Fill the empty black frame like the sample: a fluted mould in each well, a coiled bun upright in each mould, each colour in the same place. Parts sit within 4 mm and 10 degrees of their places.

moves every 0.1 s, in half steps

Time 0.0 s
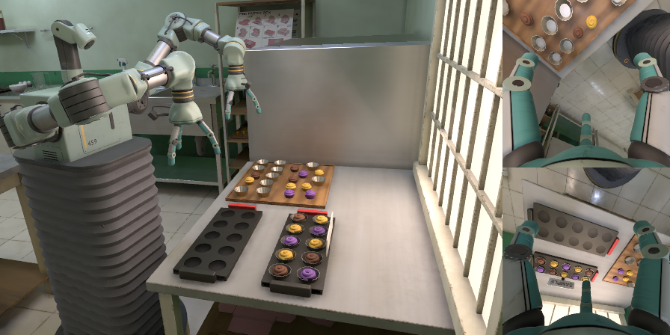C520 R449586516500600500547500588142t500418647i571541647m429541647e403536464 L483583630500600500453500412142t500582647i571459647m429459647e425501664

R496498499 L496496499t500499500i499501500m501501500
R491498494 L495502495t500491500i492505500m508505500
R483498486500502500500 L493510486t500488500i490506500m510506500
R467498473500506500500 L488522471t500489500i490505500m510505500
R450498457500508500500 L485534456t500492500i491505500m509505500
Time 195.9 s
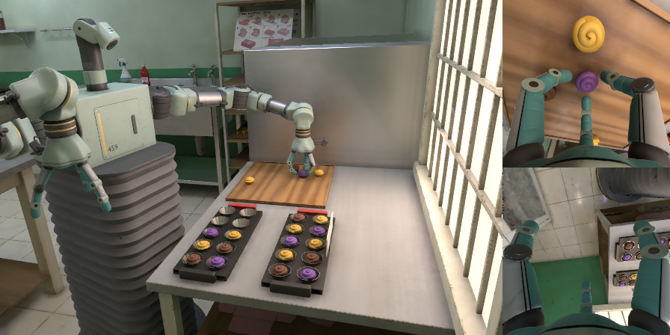C520 R399586439500600500582500558142t500418647i571541647m429541647e337546412 L546647619500600500557500418050t500533646i529484647m471484646e483572647

hold
Lt500497500i496502500m504502500
Lt500489500i490506500m510506500
Lt500498500i496502499m504502499
Lt500499500i498501500m502501500
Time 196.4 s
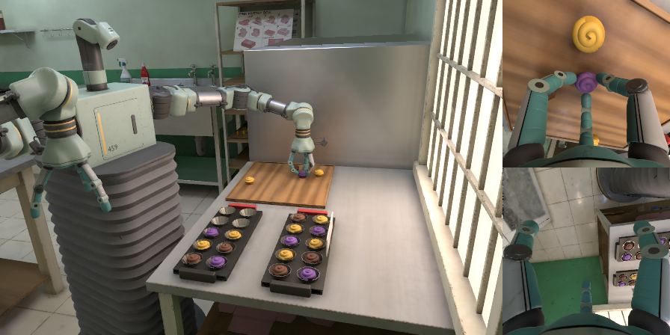C520 R399586439500600500582500558142t500418647i571541647m429541647e337546412 L546647619500600500557500418037t500527646i523487646m477487646e483572647

Lt500498500i498501500m502501500
Lt500495499i495503499m505503499
Lt500498500i498501500m502501500
hold
Lt500496499i495503498m505503498
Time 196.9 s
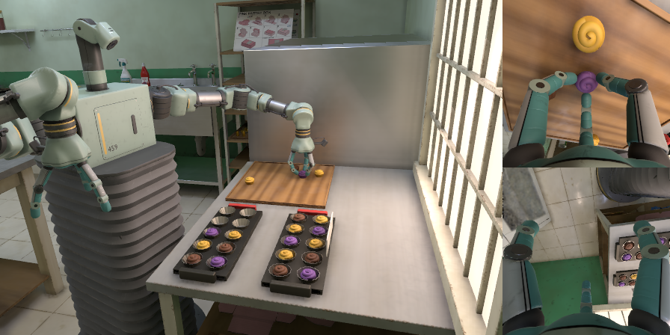C520 R399586439500600500582500558142t500418647i571541647m429541647e337546412 L546647619500600500557500418034t500526647i522488647m478488647e483572647

hold
Li494503498m506503498
Lm505503498
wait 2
L498484500
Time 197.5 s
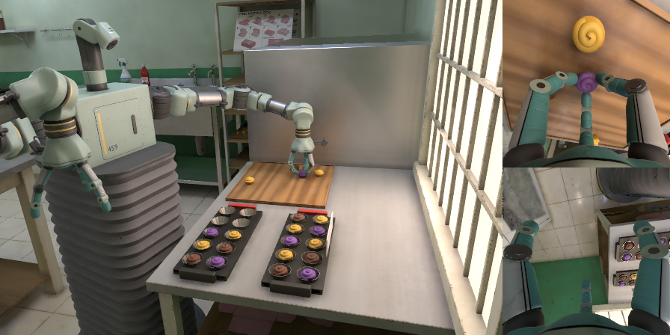C520 R399586439500600500582500558142t500418647i571541647m429541647e337546412 L546647619500600500557500418032t500525646i520488646m479488646e483572647

L497470497
L492446490
L484432478
L466436450
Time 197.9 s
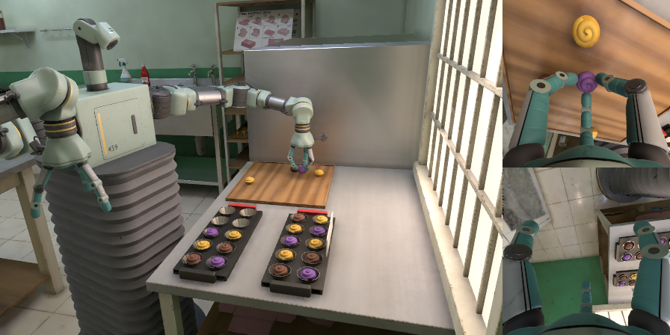C520 R399586439500600500582500558142t500418647i571541647m429541647e337546412 L545639618500600500557500418032t500525646i520488646m479489646e483570649

L448454419
L432476396
L428488388
L426496388
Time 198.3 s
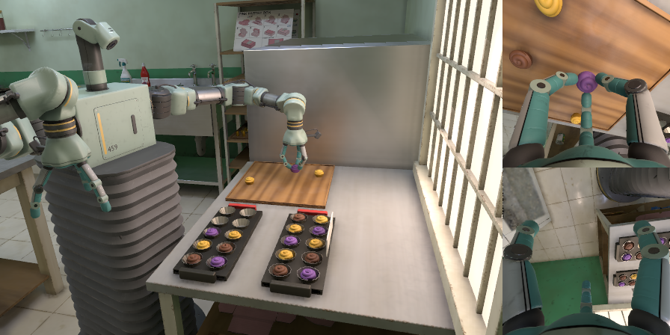C520 R399586439500600500582500558142t500418647i571541647m429541647e337546412 L535634601500600500557500418031t500525646i520488646m479489646e483568648

L426498388e526506465
L428498388500500500500e529504459
L428498388
L428498388
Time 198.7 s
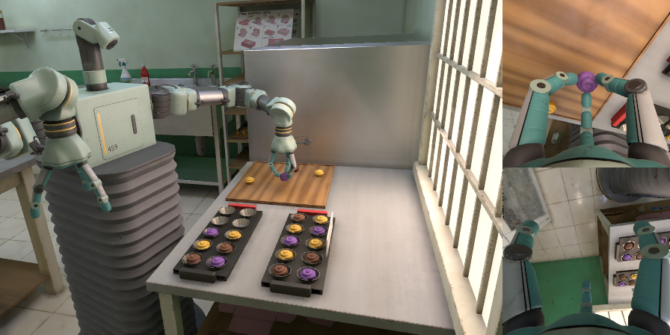C520 R399586439500600500582500558142t500418647i571541647m429541647e337546412 L523634581501600500557500418031t500525646i520488646m479489646e487569642

L427498390
L427498390
L427498390t500496499i496503499m504502499
L428498388
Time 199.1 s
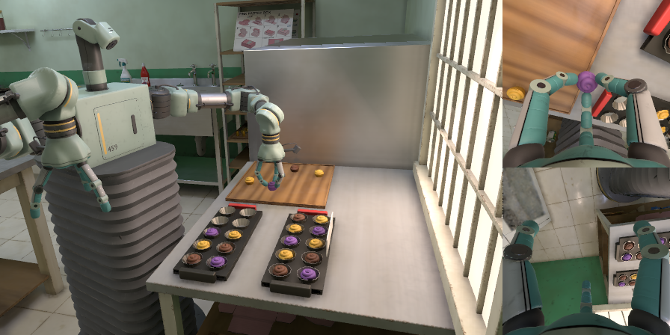C520 R399586439500600500582500558142t500418647i571541647m429541647e337546412 L510634562500600500557500418031t500524646i520488646m479489646e494572630

L428496388
L428496388
L428498388
L427500390
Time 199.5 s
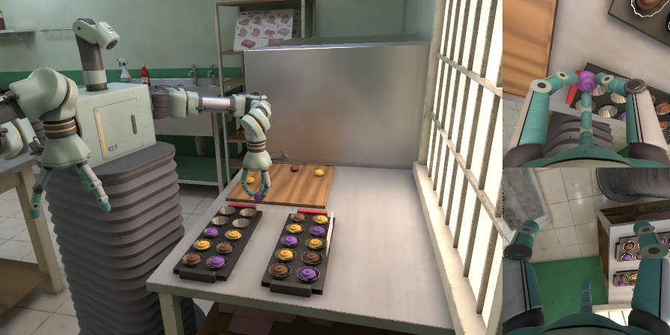C520 R399586439500600500582500558142t500418647i571541647m429541647e337546412 L497634541500600500557500418031t500524646i520489647m480488646e500575611

L429502393
L438506405
L449510422
L464516447
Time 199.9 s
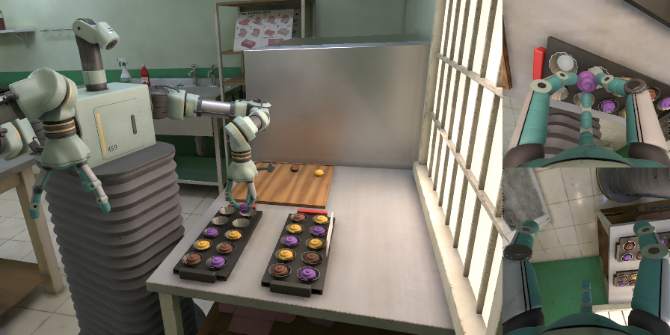C520 R399586439500600500582500558142t500418647i571541647m429541647e337546412 L486635523500600501557500418031t500524646i520489647m480488646e501579592

L478516471
L488512487
hold
hold
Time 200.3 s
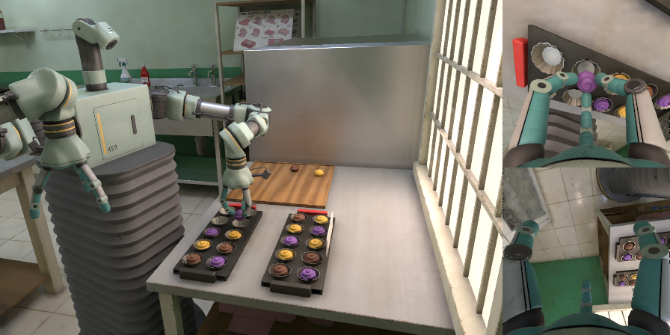C520 R399586439500600500582500558142t500418647i571541647m429541647e337546412 L483638519500600500557500418031t500524646i520489647m480489646e501581587

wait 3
L501498504
L503498507
hold
hold
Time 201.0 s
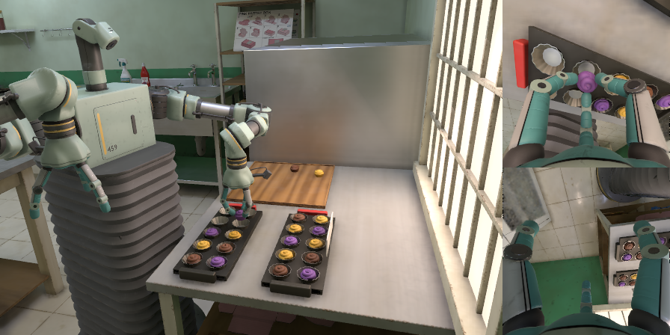C520 R399586439500600500582500558142t500418647i571541647m429541647e337546412 L484638519500600500557500418031t500524646i520489647m480489646e501581587

hold
L497518503
L497536503
L497542503
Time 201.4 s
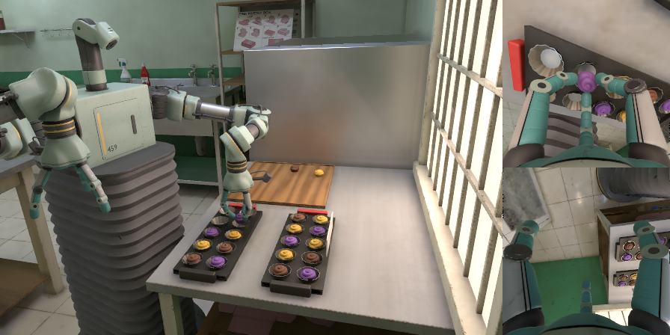C520 R399586439500600500582500558142t500418647i571541647m429541647e337546412 L483642520500600500557500418031t500524646i520489647m480489646e501583588

L500528502t500498499i496502498m503502499
Lt500499500i499501500m501501500
Lt500501500i501500500m499500500
L500498502t500502500i502499500m498499500
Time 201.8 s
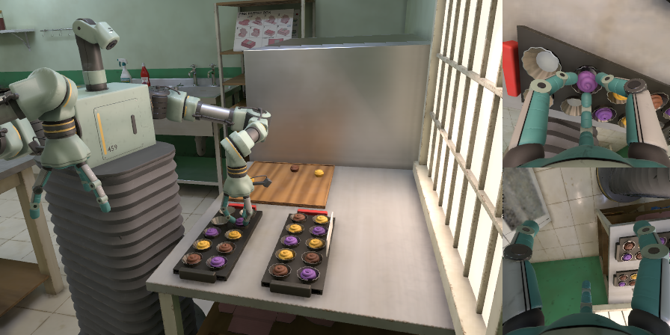C520 R399586439500600500582500558142t500418647i571541647m429541647e337546412 L483645520500600500557500418033t500525647i521488647m479488647e500585588

Lt500503500i503498500m497498500
Lt500504500i504498500m496497500
Li504497500
hold
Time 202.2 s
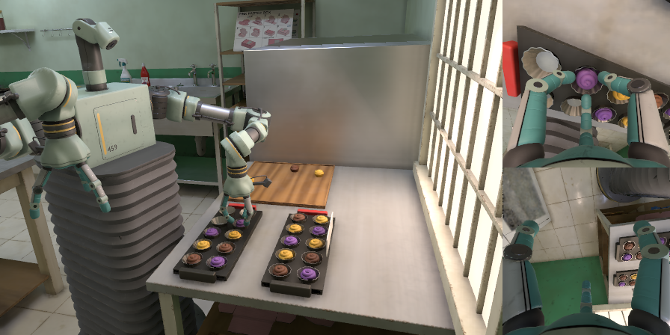C520 R399586439500600500582500558142t500418647i571541647m429541647e337546412 L484645520500600500557500418041t500529647i525486647m475486647e500585588

Lt500501500
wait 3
L499486504
L499472506t500503500i503499500m497498500
L501452516
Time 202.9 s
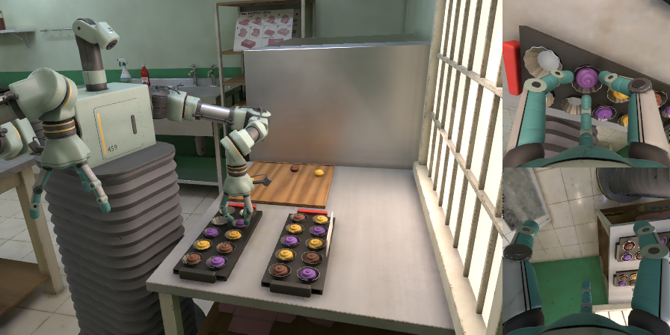C520 R399586439500600500582500558142t500418647i571541647m429541647e337546412 L484643520500600500557500418044t500530647i526485647m474485647e500584588

L501444533i502499500
L504448566
L508464598
L509480621
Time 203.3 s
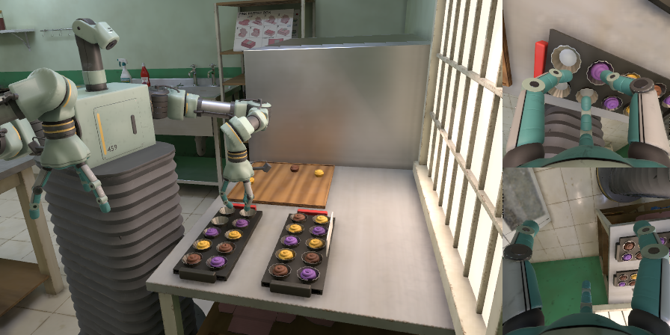C520 R399586439500600500582500558142t500418647i571541647m429541647e337546412 L484635529500600500557500418049t500533647i528484647m472483647e501578597

L510492627
L510498627
L510498625
L508498624
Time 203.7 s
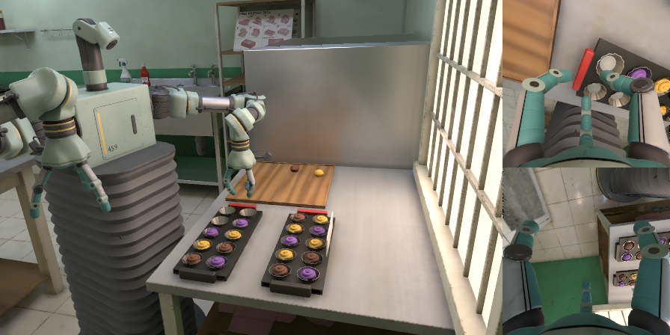C520 R399586439500600500582500558142t500418647i571541647m429541647e337546412 L486634552500600500557500418049t500533647i528484647m472483647e497575621

L508498624
L508498624
L508498624
L508498624
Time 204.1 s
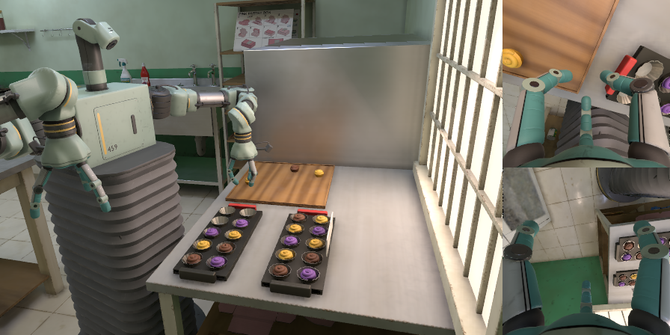C520 R399586439500600500582500558142t500418647i571541647m429541647e337546412 L488634574500600500557500418049t500533647i528484647m472483647e486571644

L508498624
L510498625
L509502622
L508506608
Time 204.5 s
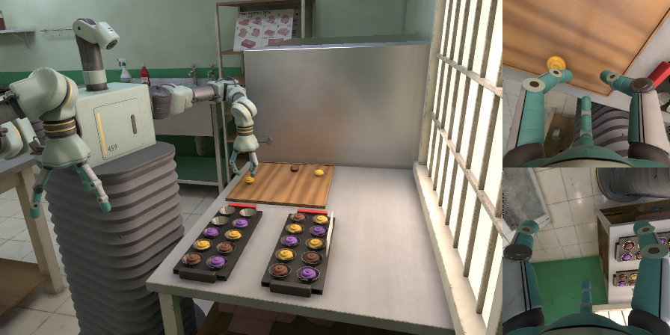C520 R399586439500600500582500558142t500418647i571541647m429541647e337546412 L490634596500600500557500418049t500533647i528484647m472483647e469565662

L506512589
L504514560
L502516537
L499510516
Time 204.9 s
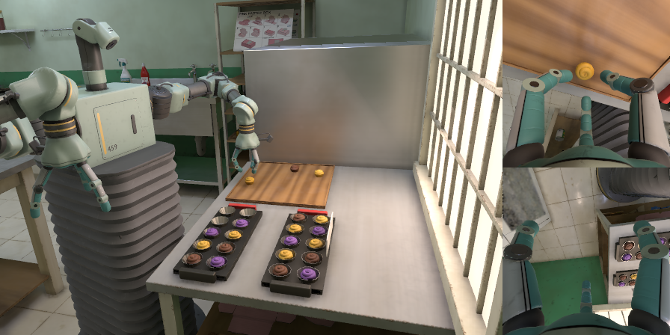C520 R399586439500600500582500558142t500418647i571541647m429541647e337546412 L491637609500600500557500418049t500533647i528484647m472483647e460561669

L498504508
hold
hold
L498498500
hold
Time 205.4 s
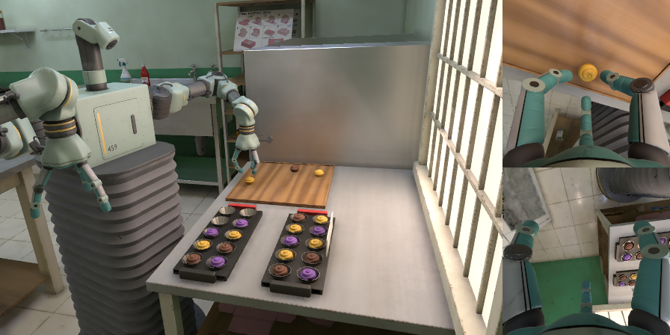C520 R399586439500600500582500558142t500418647i571541647m429541647e337546412 L491638610500600500557500418049t500533647i528484647m472483647e459560670

hold
L497498497
hold
L497498497
hold
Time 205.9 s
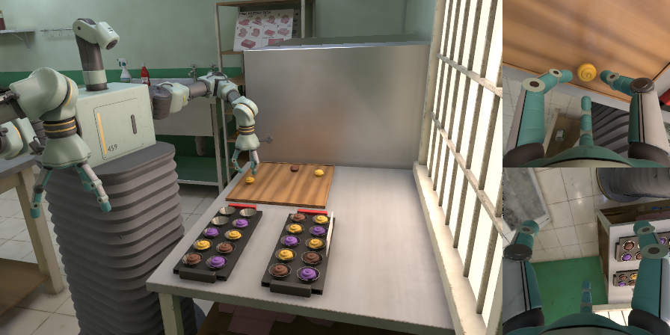C520 R399586439500600500582500558142t500418647i571541647m429541647e337546412 L491638609500600500557500418049t500533647i528484647m472483647e459561670

hold
L498512500
L496526499
L496540499
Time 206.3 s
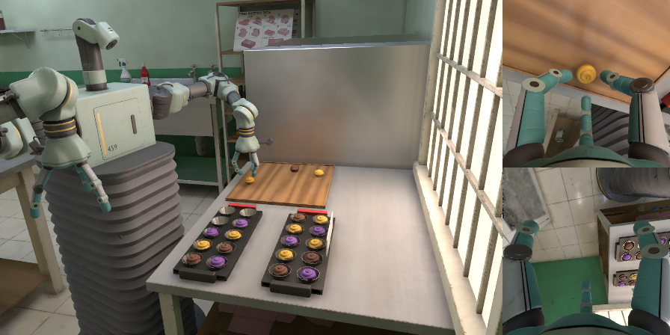C520 R399586439500600500582500558142t500418647i571541647m429541647e337546412 L491641609500600500557500418049t500533647i528484647m472483647e460561669

L498542502
L500532500
L498520502
L498508500
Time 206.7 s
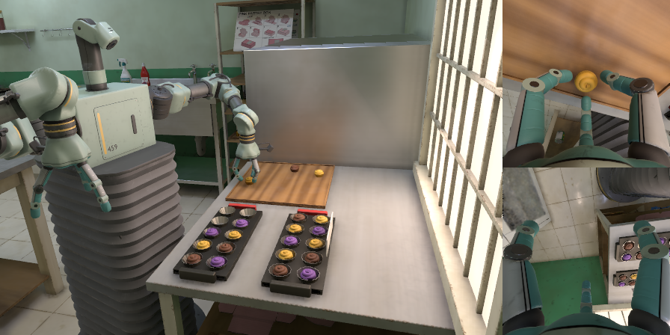C520 R399586439500600500582500558142t500418647i571541647m429541647e337546412 L491647609500600500557500418049t500533647i528484647m472483647e462562668

hold
hold
Lt500496500i496502500m504502500
Lt500489500i490505500m510506500
Lt500496499i495503499m504503499
